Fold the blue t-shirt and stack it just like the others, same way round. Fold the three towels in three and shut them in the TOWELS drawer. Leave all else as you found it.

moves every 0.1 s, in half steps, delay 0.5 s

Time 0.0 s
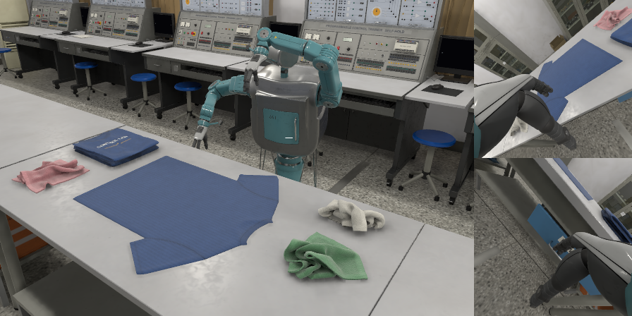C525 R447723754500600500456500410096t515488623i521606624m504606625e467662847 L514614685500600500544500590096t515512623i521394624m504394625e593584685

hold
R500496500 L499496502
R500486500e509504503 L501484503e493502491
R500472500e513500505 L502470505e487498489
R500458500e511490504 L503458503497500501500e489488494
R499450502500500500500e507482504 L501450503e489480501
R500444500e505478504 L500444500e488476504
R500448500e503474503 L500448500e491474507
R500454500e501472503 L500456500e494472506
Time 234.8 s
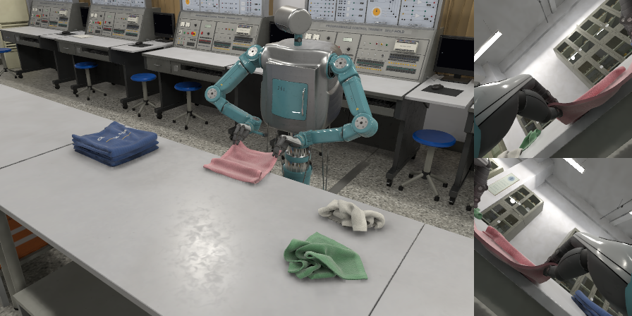C525 R497680690462557427473418449000t515538625i522549625m506550625e466650780 L540680656445558439539582543000t516461625i521450625m506452624e638650663

R496422492524504487500e482458466 L494422492521496482500
R496424494524504487500e484458461 L494424494521496482500
R496428494524502487500e487456457 L495426496521498482500
R496432494523502489500e489456458 L496432494520498484500
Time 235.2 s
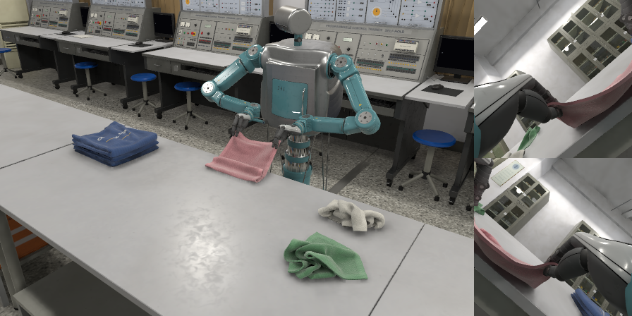C525 R496668688465568436467427440000t515538625i522549625m506550625e461643777 L540668655452569446545573552000t516461625i521451625m506452624e637643657

R498436493521502488500e495456460 L496438494518498485500
R499444496518502489500 L497446497515498486500
R499452497516502491500 L497452497515498488500
R499460497513502492500 L496458499512498489500
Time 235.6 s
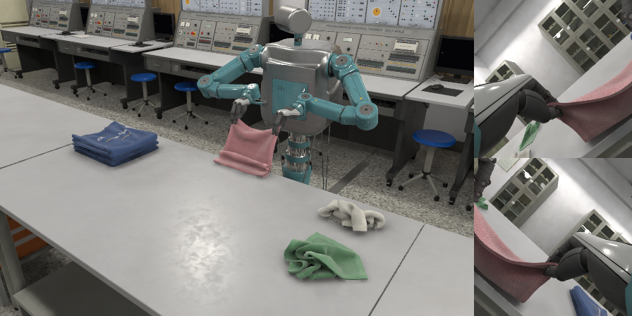C525 R495652688472581449459442430000t515538625i522549625m506550625e457634769 L539652654463581456552558562000t516461625i521451625m506452624e631634651

R498466495511500493500 L499464497511498493500
R499472497510500495500 L499472497508500494500
R499476497508502496500 L499478497506500494500
R499486497 L498486499
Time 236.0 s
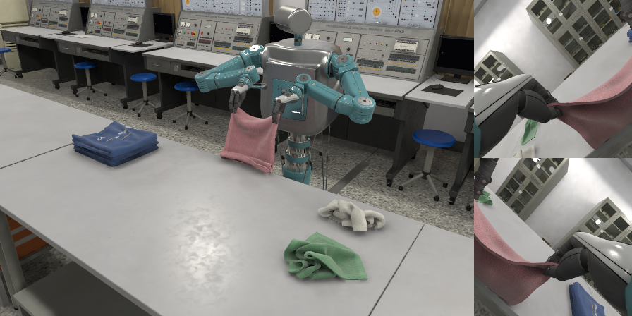C525 R495638687479590463454457422000t515538625i522549625m506550625e456626762 L539639653473590467557543570000t516461625i521451625m506452624e624626647

R500496500
hold
hold
hold
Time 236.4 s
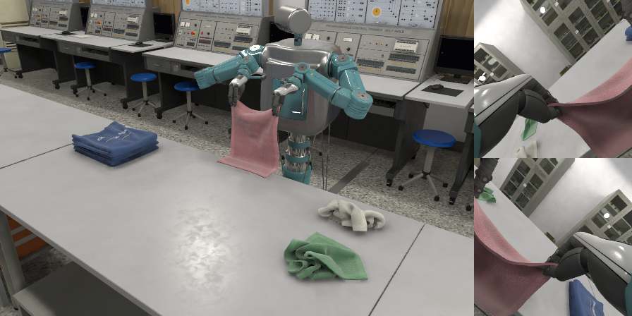C525 R495633687482593469452465420000t515538625i522549625m506550625e457621757 L538633653477593472559536572000t516461625i521451625m506452624e621621645

hold
hold
R500490500503500499500 L502490501503500499500
R501478503506500496500e497478490 L504478501506500496500
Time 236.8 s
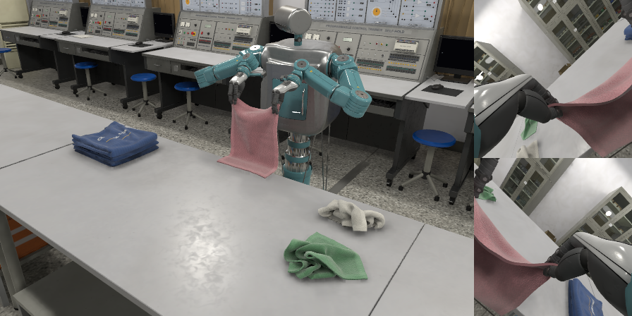C525 R495631687482594470452465420000t515538625i522550625m506550625e457621757 L538632653478594473559535573000t516461625i521451625m506452624e620621645

R501464504510500495500e494456487 L503464503508500494500e484468492
R502454505513500494500e494440487 L503454503511498493500e484450490
R504444508513500492500e493426491 L504444506511500491500e489430490
R504440508513500492500e493418496 L506438506512500489500e493418491
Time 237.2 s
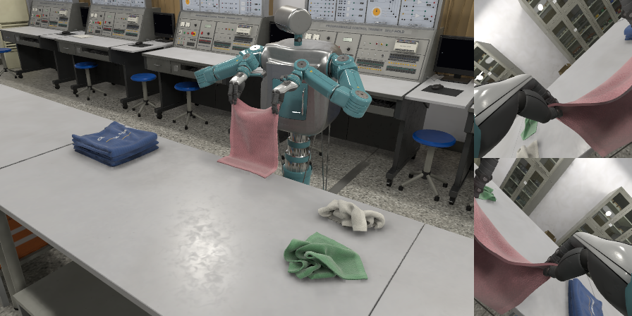C525 R495631687483594471452466419000t515538625i522550625m506550625e457621757 L538631653479594474559534573000t516461625i521451625m506453624e620621645

R502442507513500492500e496422499 L507442504512500489500e498422495
R502448505513500494500e499434502 L505450504511500491500e498432499
R502460505510500495500e501450503 L503462503508500494500e499452502
R503472503506498496500e501466503 L503472503506500496500e499466504
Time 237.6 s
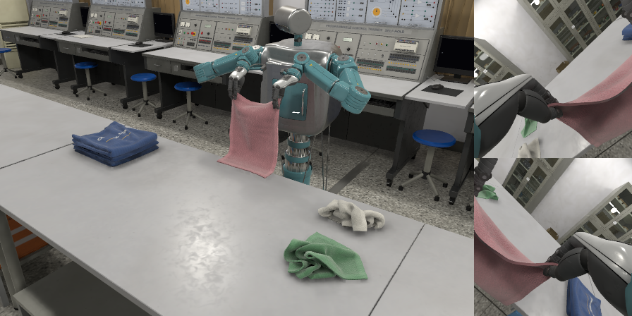C525 R495622688487597479450475417000t515538625i522550625m506550625e456609754 L539622654484597480561525575000t516461625i521451625m506452624e617611643

R501484503e501482503 L501484503e499482502
L500494500
hold
hold
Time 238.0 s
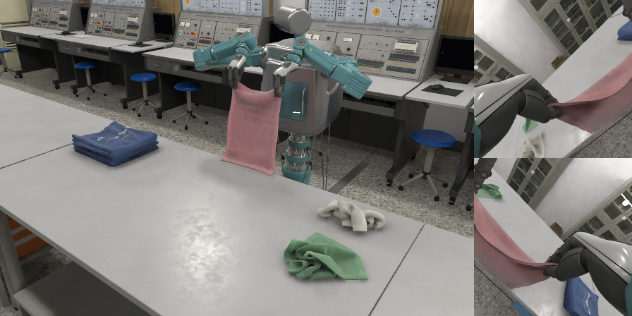C525 R496612690491599486449484415000t515538625i522550625m506550625e455594754 L541612655490599487562516577000t516461625i521452625m506453624e617597643

hold
hold
hold
hold
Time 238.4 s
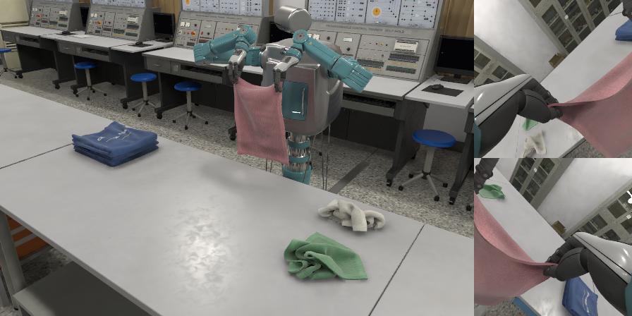C525 R496609690493599488450486415000t515538625i522550625m506550625e455592755 L541609656491599489562514577000t516461625i521452625m506453624e617594643

hold
hold
hold
hold
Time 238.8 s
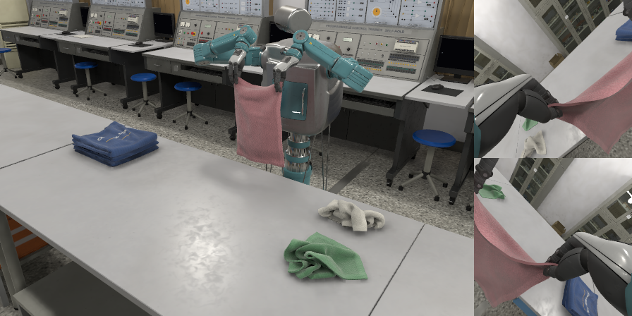C525 R496609690493599488450486415000t515538625i522550625m506550625e455592755 L541609656491599489562514577000t516461625i521452625m506453624e617594643

hold
hold
hold
hold
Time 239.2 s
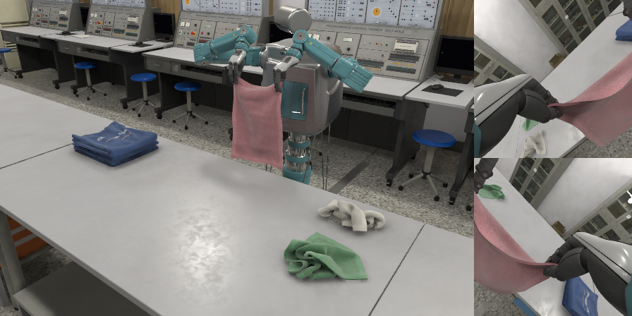C525 R496609690493599488450486415000t515538625i522550625m506550625e455592755 L541609656491599489562514577000t516461625i521452625m506453624e617594643

hold
hold
hold
hold
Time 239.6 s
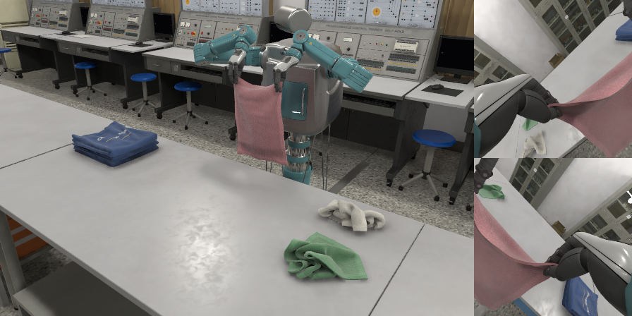C525 R496609690493599488450486415000t515538625i522550625m506550625e455592755 L541609656491599489562514577000t515461625i521452625m506453623e617594643

hold
hold
hold
hold
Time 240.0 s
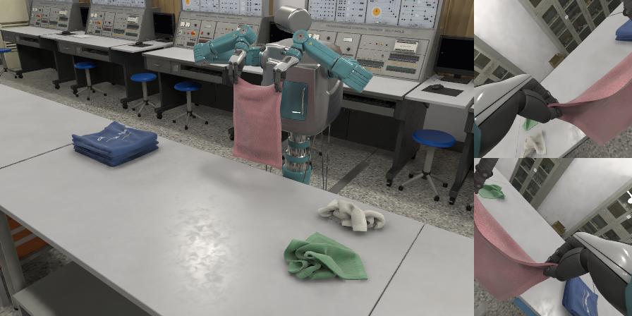C525 R496609690493599488450486415000t515538625i522550625m506550625e455592755 L541609656491599489562514577000t515461625i521452625m505453623e617594643

hold
hold
hold
hold
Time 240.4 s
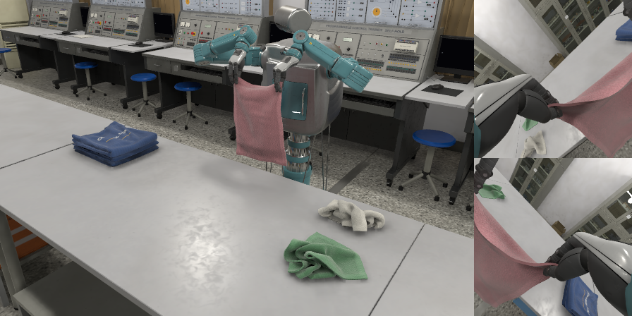C525 R496609690493599488450486415000t515538625i522550625m506550625e455592755 L541609656491599489562514577000t516461625i521452625m505453624e617594643

hold
hold
hold
hold
